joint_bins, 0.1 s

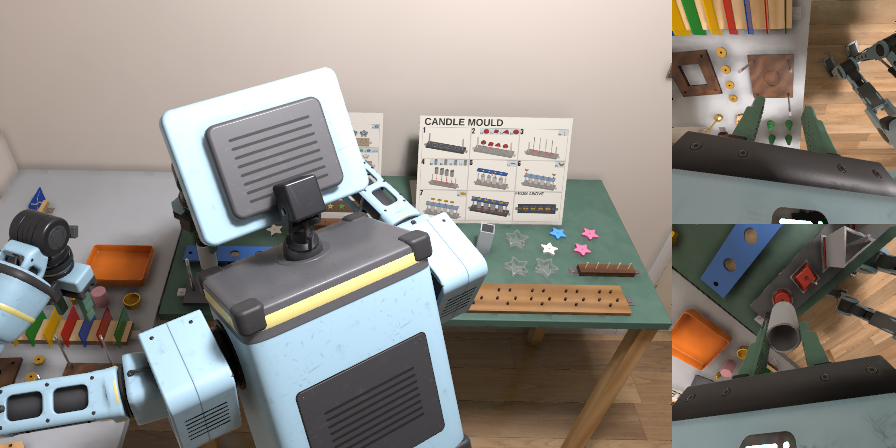R joints 128 -1 -87 80 -82 94 -38, 471 80 180, -1 0 -100, -87 -49 1, 38. L joints 122 80 -64 126 109 -113 5, 354 379 247, -1 0 -100, -70 -71 0, 48. Torso joints 381. Base. Camera -520 318 1164, 63 -37 -68, -50 -87 1

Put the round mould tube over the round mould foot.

122 129 123 130 122 122 129 65 128 128 128 128 128 128 128 112 128 128 128 128
